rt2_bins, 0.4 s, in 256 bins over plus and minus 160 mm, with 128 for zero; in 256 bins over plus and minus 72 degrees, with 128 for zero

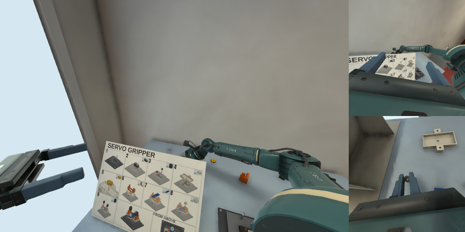R 510 -289 855, 31 63 -71, 90 -44 0, 14. L 400 49 1164, 8 -99 -7, -99 -9 12, 110. Base. Camera 111 -44 1360, 81 -44 -39, -48 -88 0

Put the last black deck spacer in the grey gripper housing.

0 63 105 143 129 128 125 255 128 128 128 128 128 128 0 128 128 128
